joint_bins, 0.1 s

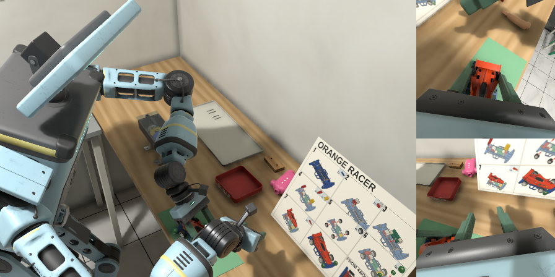R joints 78 41 -60 95 -107 46 -13, 611 -120 101, 45 63 -64, 81 -58 1, 50. L joints 107 11 -112 105 -144 56 79, 478 -81 43, 50 -39 -78, -62 -78 0, 60. Torso joints 431. Base. Camera 517 -883 1039, -3 78 -62, 100 2 -2

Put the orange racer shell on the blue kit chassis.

128 128 128 128 128 128 128 115 126 127 128 128 126 130 130 132 128 128 128 128
